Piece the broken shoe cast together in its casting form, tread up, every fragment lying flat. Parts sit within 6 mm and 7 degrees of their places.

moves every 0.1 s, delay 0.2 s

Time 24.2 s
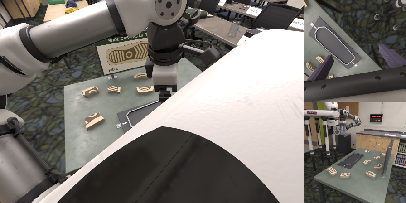C545 R511569324514599509485511402110e420541295 E453545

hold
B501502498
B502506492
B505511483
B508517475
B511523467
B513529459
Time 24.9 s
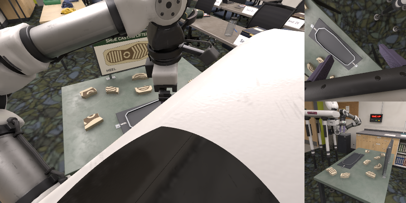C545 R511569324514599509485511402110e420541295 E453545

B515533452
B517537447
B519539442
B521542439
B522543436
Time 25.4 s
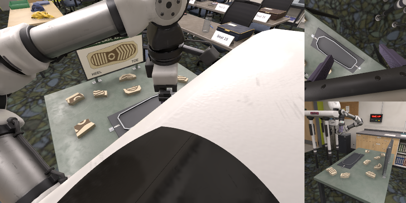C545 R511569324514599509485511402110e420541295 E453545

B522545435
B521544435
B521544436
B520542439
B519539442
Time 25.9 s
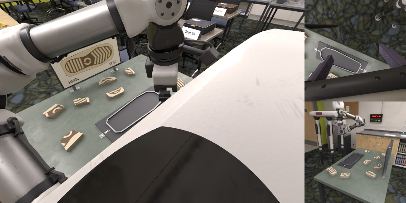C545 R511569324514599509485511402110e420541295 E453545

B517536447
B516532453
B513528459
B511523467
B508518475
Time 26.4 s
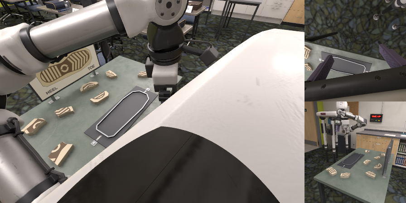C545 R511569324514599509485512402110e420541295 E453545

B505512483
hold
hold
hold
hold
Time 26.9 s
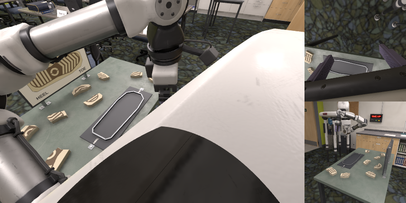C545 R511569324514599509485512402110e420541295 E453545

hold
E505500
E526499
E559498
E593497
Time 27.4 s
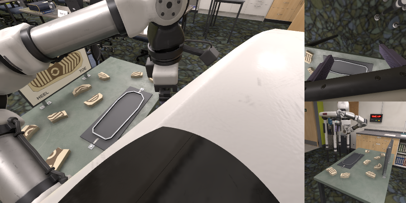C545 R513569323514599509483511402110e421541297 E454545

E616496
E619496
E602497
E568498
hold
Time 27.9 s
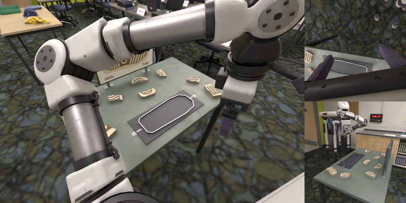C544 R556569303517599501437511424110e463541326 E484544

hold
hold
hold
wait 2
R496501502500501500497
R492502505
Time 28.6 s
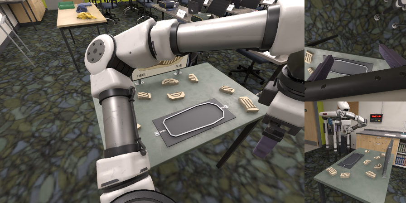C544 R564569295517599499427511432110e475541329 E491544

R483505511500502501500
R476508515500503502500
R469511519500505502500
R465513522500505502500
R463515523500505502500e458516487
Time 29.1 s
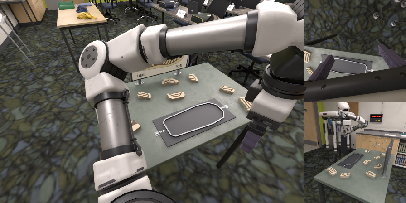C544 R557572300516599498425510435107e466548330 E491544

R462516523500505502500e453504477
R462517523501506502500e455504475
R463519523501506502500e459506475
R463522523500505503500e463508475
R463522523500505503500e465504472
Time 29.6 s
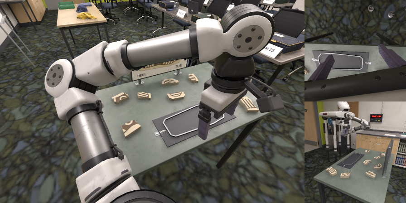C544 R538580312513599497419509443107e444554321 E491544

R463523523501505502500e467507472
R463525523501505502500e469506471
R462527523501505502500e473506471
R463528523501506502500e477513476
R463529523501506502500
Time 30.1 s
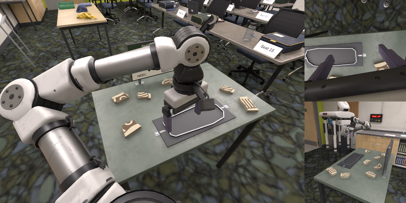C544 R520592324508600497413506450107e428557307 E491544

R463531523501505502500
R463533523501505502500e484522482
R463534523501505503500e484508478
R463535523501506503500e487503479
R463536523501505502500
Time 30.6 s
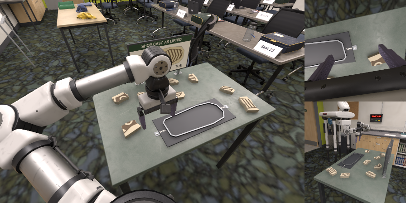C544 R502607337505600497409504459107e418567297 E491544

R463538523501505502500
R463539523502505502500
R467537521502505502500
R472533518501505502500
R480524513
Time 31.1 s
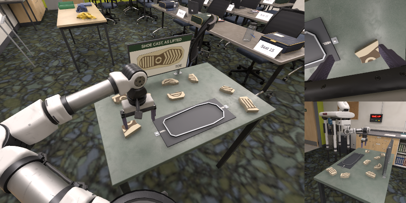C544 R483626349502600499405501468107e413576290 E491544

R487515508501502501500
R494507504
hold
hold
hold
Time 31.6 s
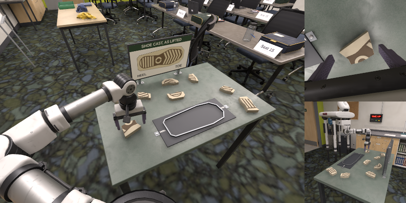C544 R475635354500600500404500472107e413579288 E491544

R500502499500500500496
R500505499
R500508499
R501509500
R501509500
R500509500
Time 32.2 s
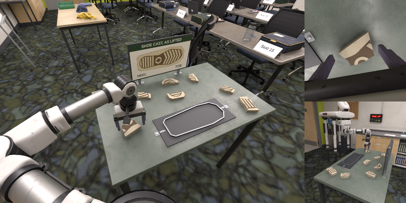C544 R475637353500600500404500472103e413580288 E491544

R500507499
R500505499
R500503500
hold
hold
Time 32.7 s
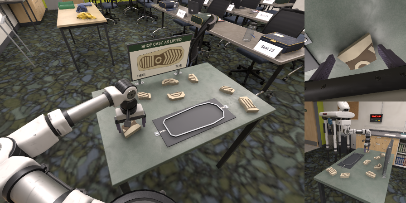C544 R476641353500600500404500472103e413582288 E491544

R500499500500500500470
hold
hold
hold
hold
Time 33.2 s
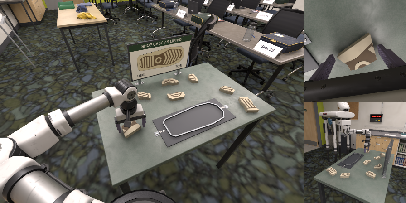C544 R476641353500600500404500472091e413582288 E491544

hold
R500499500
R500494500
R500487500
R502479500500498500500
R504476501500496500500
R508476503500491500500
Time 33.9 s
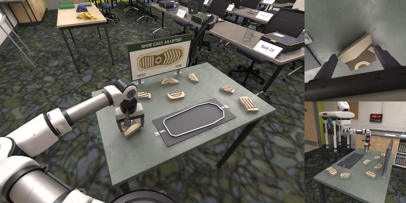C544 R476638353500600500404500472089e413579288 E491544

R512480504500487500500
R516485504500484500500
R517490505500482500500
R518494506500480500500
R518498506501480500500e509499515
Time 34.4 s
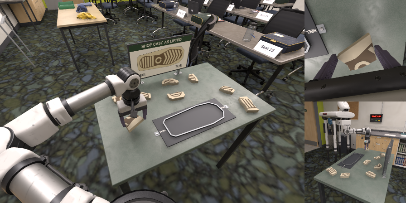C544 R481628355500600500412500453089e415574293 E491544

R519500505501480500500e509500515
R518500505500481500500e509500515
R518499506500481500500
R518500506500480500500
R518499506500480500500
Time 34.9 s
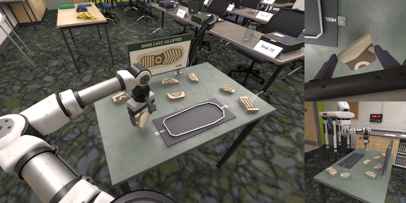C544 R490627357500600500433500426089e420573301 E491544

R518499506500480500500
R518500506500481500500
R517500506501480500500
R517499506500480500500
R517499506500480500500
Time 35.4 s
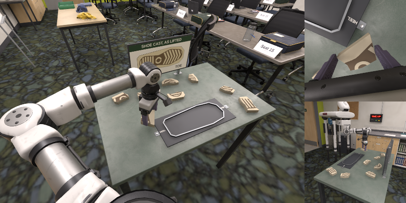C544 R500627360500600500462500407089e426572308 E491544

R517500506500481500500
R517500506500481500500
R517499506500480500500
R517499506500480500500
R517499506501480500500
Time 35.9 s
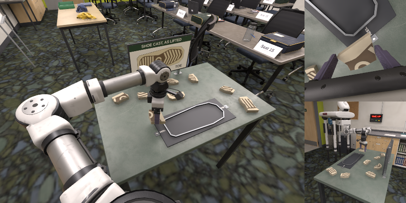C544 R508627363500600500496500400089e432570315 E491544

R516499506501481500500
R516499506500481500500
R516500506500480500500
R516500506500480500500
R516500506500480500500
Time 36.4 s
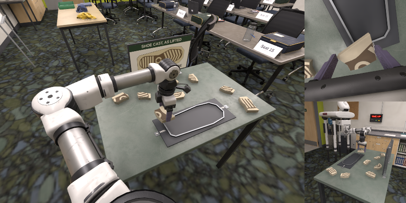C544 R517627366501600500530500405089e439568320 E491544

R516499506500481500500
R516499506500481500500
R516499506500480500500
R516499506500480500500
R516499505500480501500
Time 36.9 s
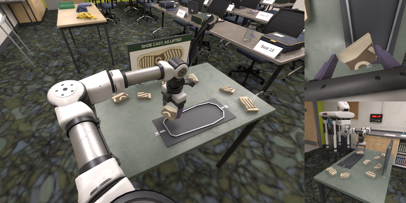C544 R525627369501600500561500421089e446567325 E491544

R516500505500481501500
R515500505501481500500
R515500505501480500500e512502507
R515500505500480500500
R516501505500480500500
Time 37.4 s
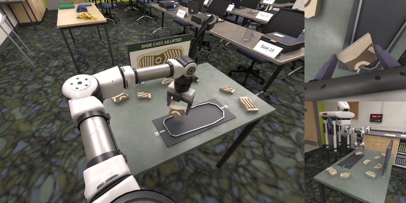C544 R533627371500600500584500446089e453566329 E491544

R515503505500481500500
R515505505500481500500
R515508505500480500500
R515510505500480500500
R514509504501482500500
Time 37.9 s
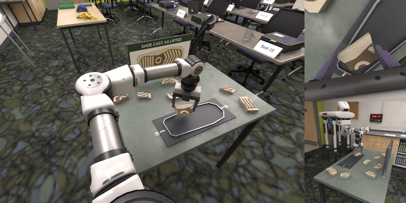C544 R541629374500600500598500478089e461567333 E491544

R512508503501485500500
R508506502500489500500
R505505502500493500500
hold
hold
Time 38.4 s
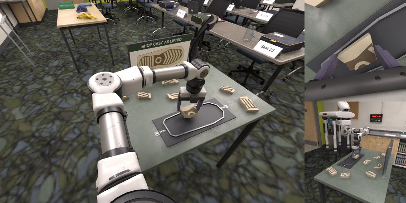C544 R546633375500600500600500505089e465568335 E491544

hold
R500499500500500499504
R501501499
R502504498
R502505498
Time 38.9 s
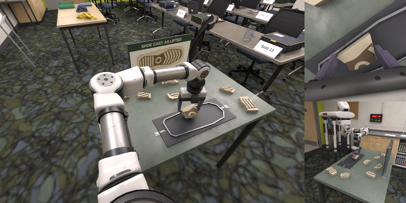C544 R547634376501600500600499507089e465569335 E491544

R501506498
R500506499
R500506500
R500505500
R500505501
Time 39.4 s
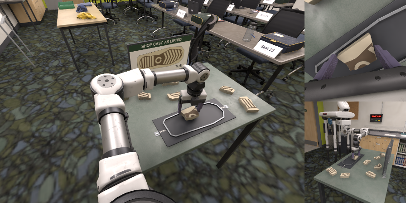C544 R547637375501600500600499506090e466570335 E491544

R499504501
R499503502
R500503501500501501510
R500502501500501501508
R500501500500500500500
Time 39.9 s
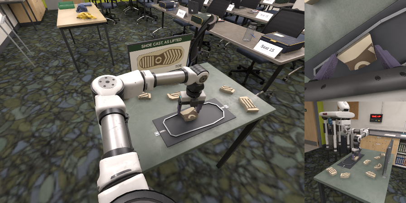C544 R547639376500600500600500506090e466571335 E491544

hold
hold
hold
hold
hold
R500493500
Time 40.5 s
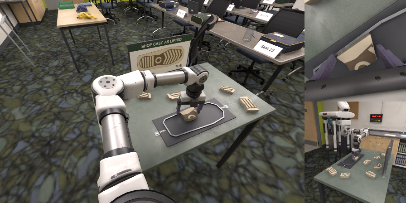C544 R547639376500600500600500506098e466571336 E491544

R499486500
R496478502501498500500
R490476503502496500507
R480476507503492501500
R470479511505488501500
R461484514507484502500
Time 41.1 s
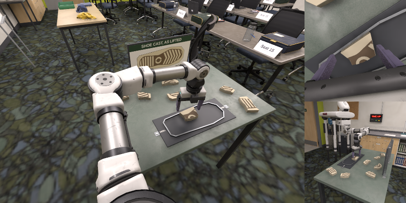C544 R545631376500600502600500510098e463566334 E491544

R456489515508482502500
R453494515508481503500
R453498515507482503500
R454500515507482504500
R454500516507481505500
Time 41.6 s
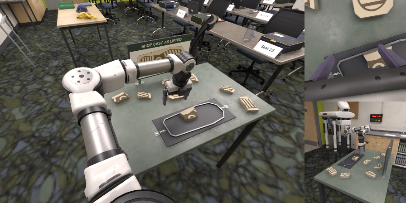C544 R524625384495599514593500538105e450559326 E491544

R454499515507481505500
R453499515507481506500
R454499515507482506500
R454499515506481507500
R454500515506481507500
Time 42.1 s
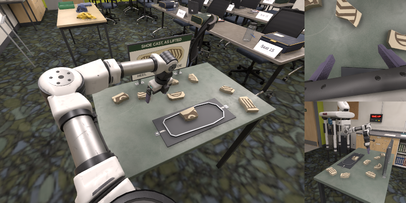C544 R501624392481596522575500566105e443556321 E491544

R455501514505481507500
R455503514505482507500
R455505515504482508500
R455508515504482508500
R456510514503482508500
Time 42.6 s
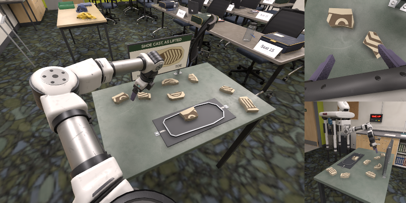C544 R478625400463590521550500586105e442555320 E491544

R459510512503483508500
R465508511502485507500
R476507508501489505500
R484505505501494504500
R493502503501498502500
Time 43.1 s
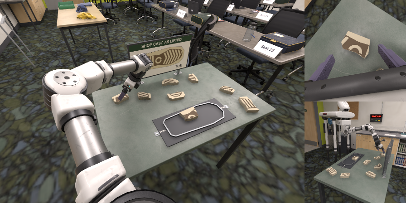C544 R458630407447584512523500597105e446560323 E491544

hold
hold
hold
hold
R499504500500500500496
R497508501
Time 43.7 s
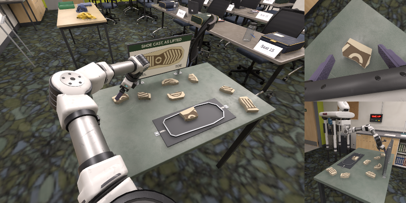C544 R455630408445583511520500598105e446560324 E491544

R495512502
R494513503
R495514502
R496513501
R498511501
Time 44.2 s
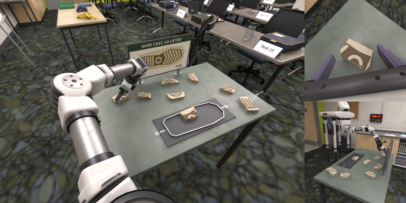C544 R454635409445583511519500598101e446563325 E491544

R499508501
R500504500
R500501500500499500500
hold
R500500500500500500471
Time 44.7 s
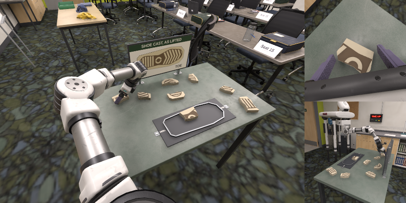C544 R453639409445583511520500598101e446565325 E491544

hold
hold
hold
hold
hold
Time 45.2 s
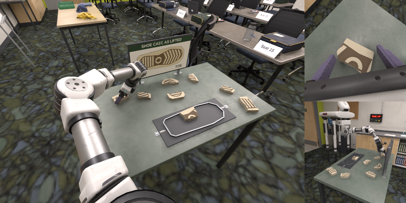C544 R453639409445583511519500598088e446565325 E491544

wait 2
R500493500
R500486500
R502478499500502500500
R505475498500505500500
R509476496500509500500
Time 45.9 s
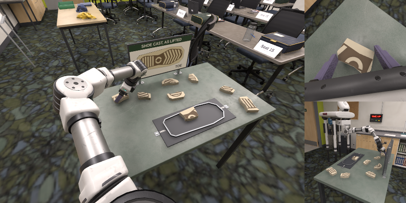C544 R453636409445583511519500598088e446563324 E491544

R513479495500513500500
R518485494500517499500
R520490493500519499500
R521495492500521500500
R522498491500521500500
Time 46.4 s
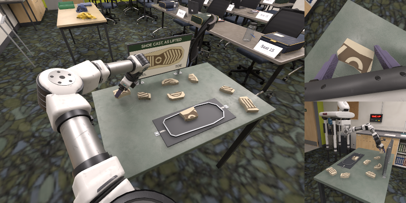C544 R459626407449583522540500592088e441555319 E491544

R522499491500521500500
R522499492500520500500
R522500492499520500500
R521500491499520499500
R522500491500521499500
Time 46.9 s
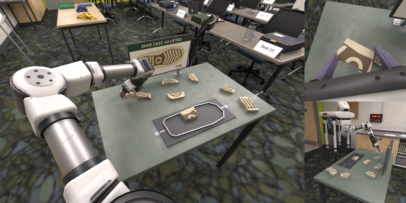C544 R470625402460583539570500572088e436551313 E491544

R522500491500521500500e485509489
R522500491500521500500e483518490
R522500491500520500500e485515490
R522499491500520499500e490505490
R523499491500521500500
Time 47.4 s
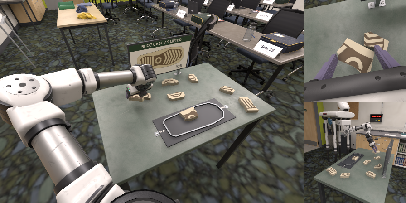C544 R481625397476583551591500542088e429555307 E491544

R522499491500521500500
R522500490500521500500
R522500490500520499500
R522500490500520499500
R522499491500521500500
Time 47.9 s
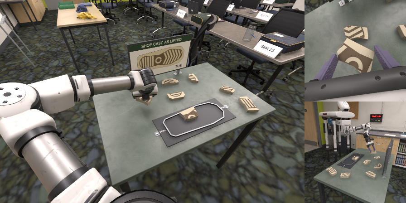C544 R492625392496583556600500507088e426556303 E491544

R522499491500521500500
R523499490500521500500
R522500489500520499500
R522500489500520499500
R522500490500521500500
